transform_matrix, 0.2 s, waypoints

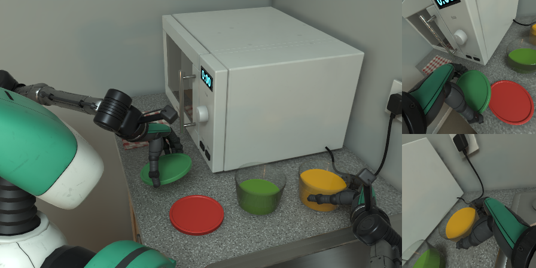R 592 -404 44, 45 79 -42, 87 -49 1, 96, tips 15 -9 123, 21 104 124, 4 99 125, -12 96 122, -28 98 106. L 455 -63 84, 4 -24 -97, -99 -17 0, 96, tips 15 22 117, 21 -109 122, 4 -111 123, -12 -107 121, -28 -103 103. Camera -150 -443 603, 77 38 -52, 45 -89 1
right matrix: 0.202 0.870 0.450 0.592 0.368 -0.493 0.788 -0.404 0.908 0.007 -0.419 0.044; gripper: 0.096; thumb: 0.015 -0.009 0.123; index: 0.021 0.104 0.124; middle: 0.004 0.099 0.125; ring: -0.012 0.096 0.122; little: -0.028 0.098 0.106
left matrix: 0.163 -0.986 0.043 0.455 -0.956 -0.168 -0.242 -0.063 0.245 -0.002 -0.969 0.084; gripper: 0.096; thumb: 0.015 0.022 0.117; index: 0.021 -0.109 0.122; middle: 0.004 -0.111 0.123; ring: -0.012 -0.107 0.121; little: -0.028 -0.103 0.103

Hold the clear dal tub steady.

right matrix: 0.201 0.870 0.450 0.592 0.368 -0.493 0.788 -0.405 0.908 0.007 -0.419 0.044; gripper: 0.080; thumb: 0.015 -0.001 0.125; index: 0.021 0.098 0.126; middle: 0.004 0.100 0.126; ring: -0.012 0.095 0.122; little: -0.028 0.096 0.107
left matrix: 0.116 -0.992 0.044 0.458 -0.944 -0.124 -0.306 -0.105 0.309 -0.006 -0.951 0.112; thumb: 0.014 0.021 0.117; index: 0.021 -0.106 0.123; middle: 0.004 -0.110 0.123; ring: -0.012 -0.104 0.122
